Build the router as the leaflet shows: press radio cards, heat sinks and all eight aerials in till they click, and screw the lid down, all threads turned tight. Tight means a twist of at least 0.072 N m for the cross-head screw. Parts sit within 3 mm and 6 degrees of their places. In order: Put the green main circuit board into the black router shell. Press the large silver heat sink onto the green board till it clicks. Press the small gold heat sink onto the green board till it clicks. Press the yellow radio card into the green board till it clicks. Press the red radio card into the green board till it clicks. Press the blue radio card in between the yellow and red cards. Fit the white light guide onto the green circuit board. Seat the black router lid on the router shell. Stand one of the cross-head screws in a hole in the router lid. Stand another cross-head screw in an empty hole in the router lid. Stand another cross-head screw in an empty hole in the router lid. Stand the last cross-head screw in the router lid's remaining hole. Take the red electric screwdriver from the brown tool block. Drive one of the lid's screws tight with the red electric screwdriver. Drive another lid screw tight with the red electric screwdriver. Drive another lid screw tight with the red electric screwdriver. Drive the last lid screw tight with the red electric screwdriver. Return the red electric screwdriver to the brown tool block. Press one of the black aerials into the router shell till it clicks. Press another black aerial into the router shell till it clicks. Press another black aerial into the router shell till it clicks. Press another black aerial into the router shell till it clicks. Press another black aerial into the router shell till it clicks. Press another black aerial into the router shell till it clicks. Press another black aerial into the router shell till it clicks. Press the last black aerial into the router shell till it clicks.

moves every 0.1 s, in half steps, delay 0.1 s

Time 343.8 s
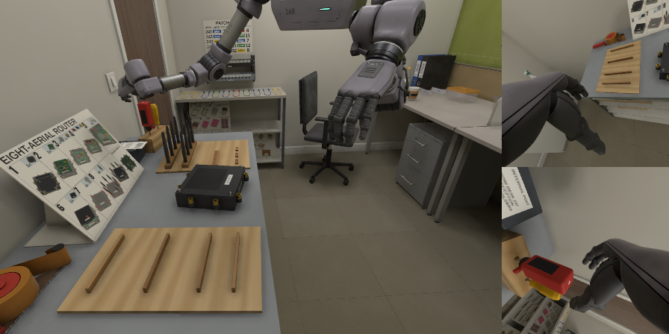C528 R375561538508552585401511503068t515506625i524590625m505589625r485589622l463588609e459533546 L553545380500600500576500565086t515509624i524410625m505407625r485404621l462408608e605545450

Rm500501500 Lt500494500i500505500m500505500r501505500l501505501
Rt500496500m500501500l500499500 Lt500495500i500505500m500505500r500505500l502507501
Rl500501500 Lt500496500i500505500m500505500r500505500l502507501
Lt500495500i500505500m500505500r500505500l501506500
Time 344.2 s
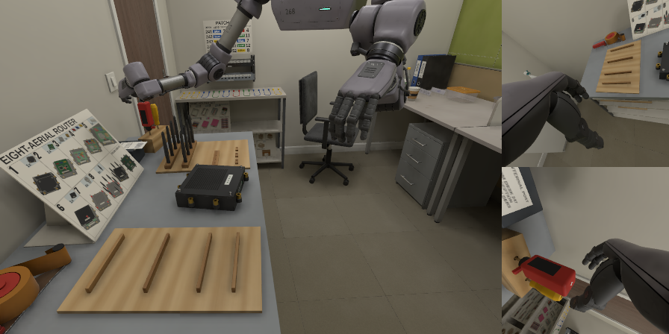C528 R375562539508552585401510503069t515505625i524589625m505589625r485589622l464587610e459533546 L553545380500600500576500565074t515503624i524416625m505413625r485410621l464415609e605545450

Rl500501500 Li500505500m500505500r500505500l501505500
Lt500496500i500505500m500505500r500505500l501504500
Lt500496500i500505500m500505500r500505500l501505500
Lt500496500i500505500m500505500r500505500l501505500
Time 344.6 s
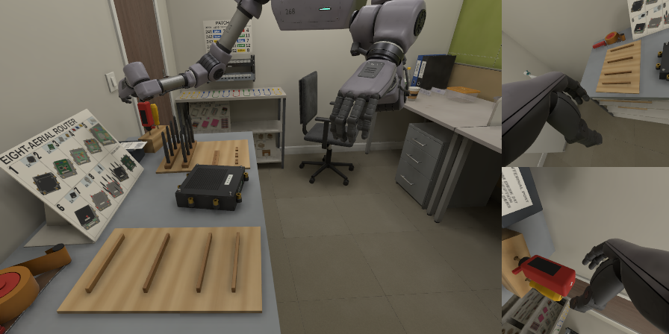C528 R375562539508552585401510503069t515505625i524589625m505589625r485589622l463588609e459533546 L553545380500600500576500565062t515498625i523422625m505419625r486416621l465421609e605545450

Rl500501500 Lt500496500i500505500m500505500r500505500l501505500
Lt500495500i500505500m500505500r500505500l501505500
Lt500495500i500505500m500505500r500505500l501505500
Lt500495500i500505500m500505500r500505500l501505500
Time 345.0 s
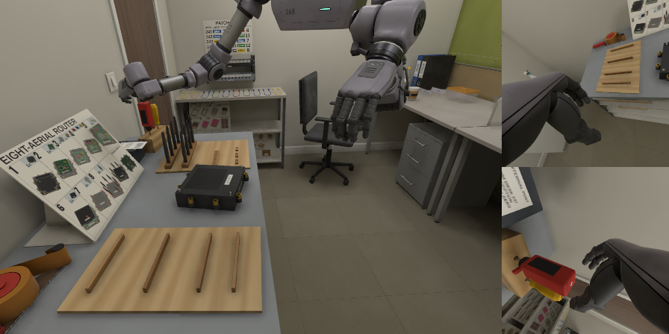C528 R375562539508552585401510503069t515505625i524589625m505589625r485589622l463588609e459533546 L553545380500600500576500565051t515493625i523428625m505425625r486422621l467428609e605545450

Lt500495500i500505500m500505500r500505500l501505500
Lt500494500i500505500m500505500r500505500l501505500
Lt499494500i500505500m500505500r500505500l501505500
Lt499494500i500505500m500505500r500505500l501505500
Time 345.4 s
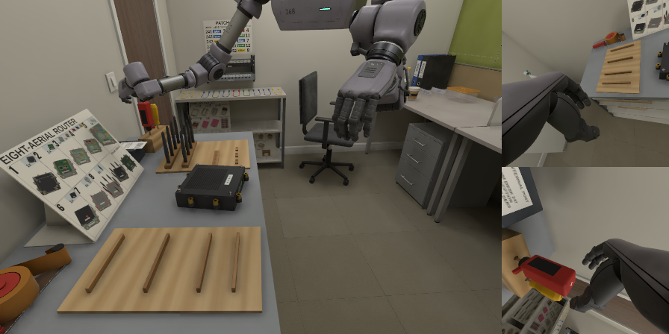C528 R375562539508552585401510503069t515505625i524589625m505589625r485589622l463588609e459533546 L553545380500600500576500565038t515486625i522434625m505431625r487428621l468434609e605545450

Lt500494500i500505500m500505500r500505500l501505500
Lt500493500i499505500m500505500r500505500l501505500
Lt500493500i499505500m500505500r500505500l501505500
R500502500 Lt500493500i499506500m500505500r500505500l501505500
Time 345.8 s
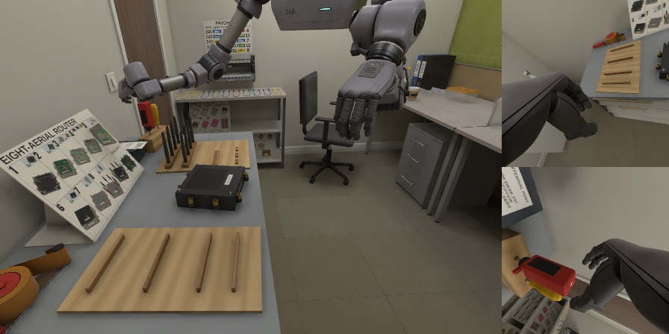C528 R375562539508552585401510503069t515505625i524589625m505589625r485589622l463588609e459533546 L553545380500600500576500565025t515479625i522440626m505437625r488435621l469440609e605545450

R502514501500502500500 Lt500493500i499506500m500505500r500505500l501505500
R503532504500504500500 Lt500493500i499506500m500505500r500505500l501506500
R503550504499506502500 Lt500493500i500505500m500505500r500505500l501504500
R505562503499508502500 Lt500494500m500505500r500505500
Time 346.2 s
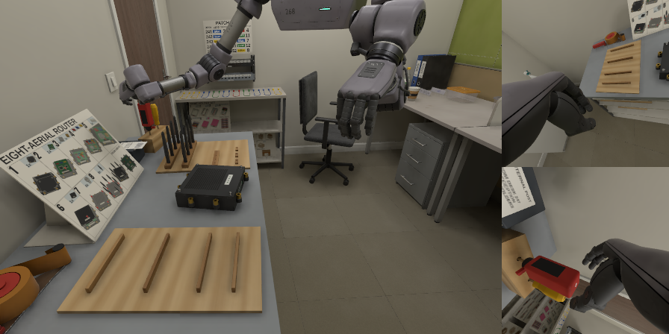C528 R375566539510552585401510505069t515505625i524589625m505589625r485589622l463588609e460534544 L553545380500600500576500565010t515471625i521447626m505443625r488441622l471447610e605545450

R505564503500506500500 Lt500494500m500505500r500505500
R503556502 Lt500494500m500504500r500505500
R500544500 Lt500494500r500505500
R500532500499500502500i500498500m500499500l500499500 Lt500493500
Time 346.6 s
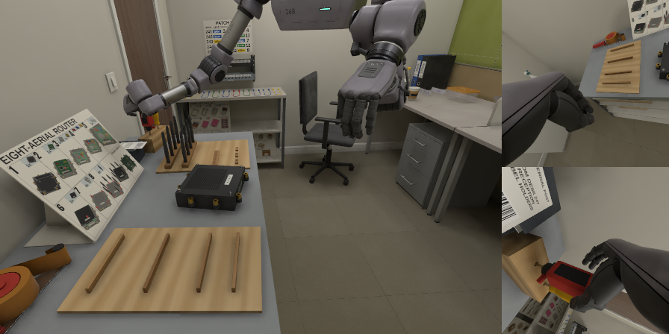C528 R376579540513552585401510509069t515505625i524589625m505589625r485589622l463588609e461535539 L553545380500600500576500565000t515463625i521450626m505449625r489447622l471448610e605545450

R500520500t500504500i500495500m500495500r500496500l501496500 Lt500496499i500501499
Ri499494500r500495500l501496500 Lt501489496i500505498m500503499
Rt500504500i499494500m500495500l500499499 Lt502485494i499508496m500504498
Rt500504500i500495500m500495500r500495500l500502498 Lt501488495i499507497m500503498
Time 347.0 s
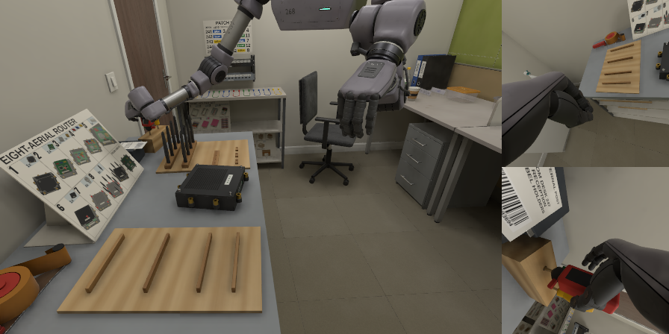C528 R376583539512552585401509509061t515508625i524584625m505584625r486585622l465581611e461535538 L553545380500600500576500565000t515459624i521449626m505450625r489449622l471448610e605545450

Rt500504500i500495500m500495500r500495500 Lt501497499i500503499m500500499
Rt500504500i500495500m500495500r500495500l499504498
Rt500504500i500495500m500495500r500495500l499506499 Lt501498499i500502499m500501500
Rt500504500i500495500m500495500r500495500l499505500
